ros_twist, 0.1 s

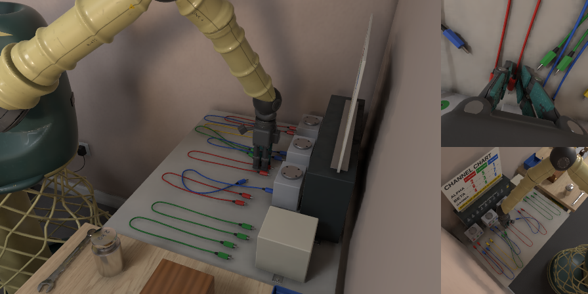R 779 -232 19, 0 0 -100, 60 80 0, 20. Base. Camera 401 -1113 709, 21 81 -55, 97 -26 0

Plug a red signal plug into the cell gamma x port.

twist: {linear: {x: 0.000, y: 0.000, z: 0.000}, angular: {x: 0.00, y: 0.00, z: 0.00}}
gripper: {position: 0.000}
cmd_vel: {linear: {x: 0.000, y: 0.000}, angular: {z: 0.00}}
